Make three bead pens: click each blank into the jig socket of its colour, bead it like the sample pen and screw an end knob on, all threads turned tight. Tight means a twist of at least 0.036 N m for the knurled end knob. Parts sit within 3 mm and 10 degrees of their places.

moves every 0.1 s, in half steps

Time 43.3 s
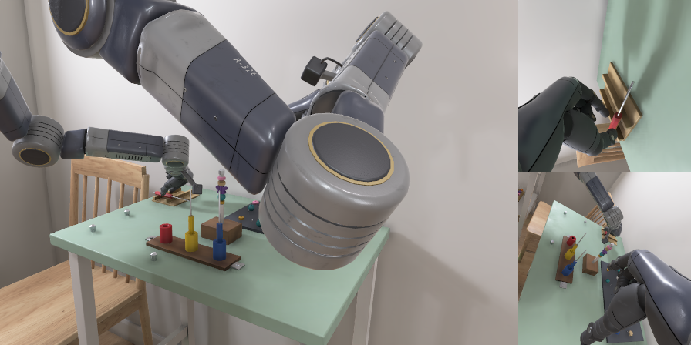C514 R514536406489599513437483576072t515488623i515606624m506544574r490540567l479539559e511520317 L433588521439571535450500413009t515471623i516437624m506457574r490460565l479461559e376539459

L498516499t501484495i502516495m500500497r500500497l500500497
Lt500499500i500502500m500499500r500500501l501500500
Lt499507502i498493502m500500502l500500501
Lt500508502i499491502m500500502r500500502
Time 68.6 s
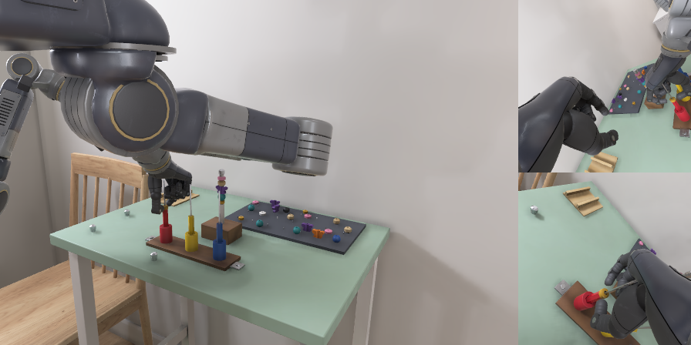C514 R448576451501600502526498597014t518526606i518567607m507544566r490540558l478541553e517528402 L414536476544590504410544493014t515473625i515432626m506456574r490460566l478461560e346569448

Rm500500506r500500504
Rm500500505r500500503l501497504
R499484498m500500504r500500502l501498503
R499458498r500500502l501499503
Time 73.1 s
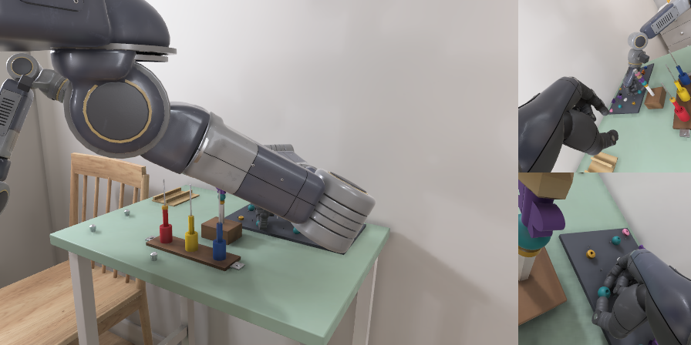C514 R502594474500600502489498599006t518531606i518560608m507544574r490540565l479539559e524543371 L414536475544590504410544493014t515473625i515432626m506456574r490460566l478461560e346569448

Rt500505498i501494497l501500497
R498488499m500500497r500500497l501500497
R497466497t500505498i501493497m500500497r500500497l501500498
R490438494m500500497r500500497l500500498e514470505
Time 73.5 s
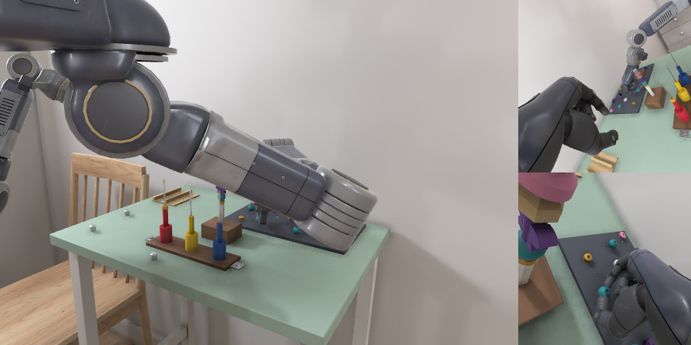C514 R502590474500600502489498599004t518533606i518560608m507544569r490540561l479539556e525542372 L414536476544590504410544493014t515473625i515432626m506456574r490460566l478461560e346569448

R481418491500502500500m500500497r500500497l500500498e516460506
R472400487500504500500m500500497r500500497l500500498e517456508
R466388482500504500500e516448514
R459382480500504500500m500500497r500501498l500501498e515442519
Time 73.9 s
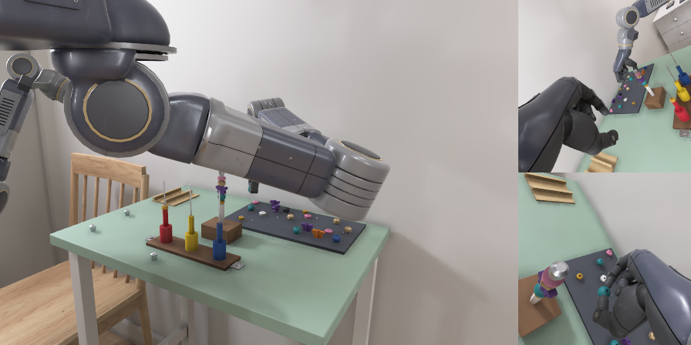C514 R496567471500600503492497600004t518533606i518560608m507544566r490540558l479539553e529533373 L414536475544590504410544493014t515473625i515432626m506456574r490460566l478461560e346569448

R451382478500504500500e513438524
R436396471498506501500e508442529
R419416462498506501500m500501498r499501499l500501499e501450533
R401444456e497460536
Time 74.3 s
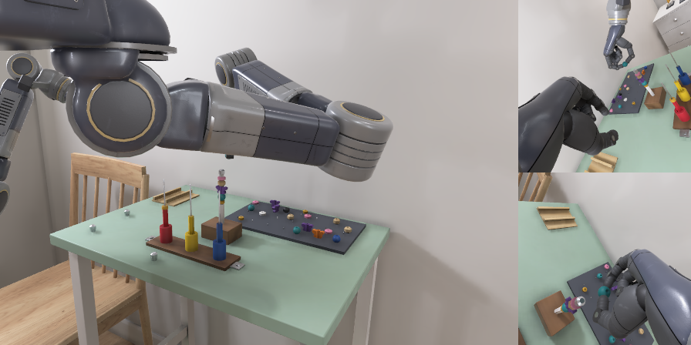C514 R481547465500600503496497600004t518533606i518560608m507545563r490541557l478541551e530520378 L414535476544590504410544493014t515473625i515432626m506456574r490460566l478461560e346569448

R390478451500504500500e491472544
R387506448r500502499l500501499e480486555
R390522451498504501500e475494563
R404530457499504502500e469502562
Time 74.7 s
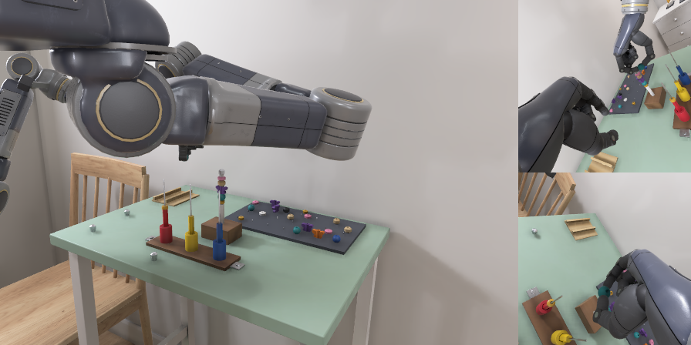C514 R459548455500600502498498600004t518533606i518560608m507545562r490543556l478542551e527516390 L414536475544590504410544493014t515473625i515432626m506456574r490460566l478461560e346569448

R427528466501504502500e470504551
R455520477
R480510489
R497502495
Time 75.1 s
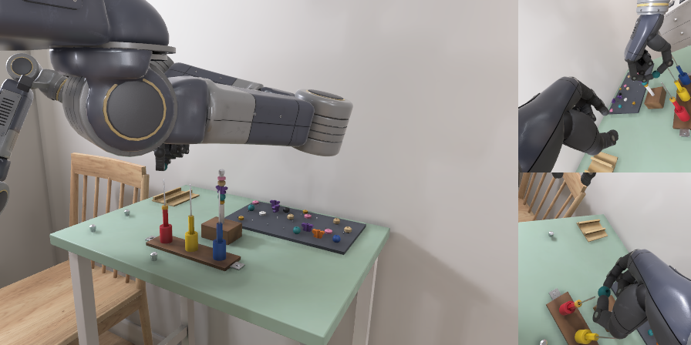C514 R448552451500600503500497600004t518533606i518560608m507545562r490543556l478542550e522517398 L414536476544590504410544493014t515473625i515432626m506456574r490460566l478461560e346569448

hold
hold
R499516498
R499532498
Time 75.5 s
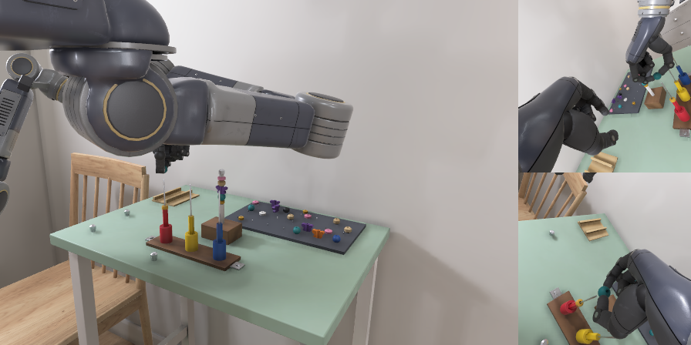C514 R448555450500600502500498600004t518533606i518560608m507545562r490543556l478542550e522518397 L414536475544590504410544493014t515473625i515432626m506456574r490460566l478461560e346569448

R501534498
R501534498
R499542498
R499554498e499524490
